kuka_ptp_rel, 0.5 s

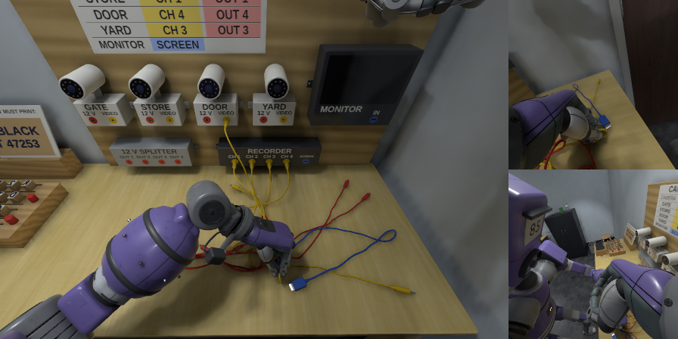R joints 118 35 -38 88 137 -112 27, 351 -118 491, -70 6 -71, 25 95 -17, 0, tips 17 40 105, 19 51 108, 7 44 67, -10 42 60. L joints 57 22 -46 110 66 -77 -18, 371 -52 50, -22 -13 -97, -21 97 -9, 0, tips 19 -40 126, 24 -52 126, 6 -45 63, -10 -43 56. Torso joints 409. Base. Head 0 43. Camera 177 0 515, 74 0 -68, 0 -100 0

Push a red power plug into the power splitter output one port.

L: PTP_REL {A1 -6.84, A2 5.99, A3 3.63, A4 6.72, A5 -5.43, A6 4.36, A7 7.16}
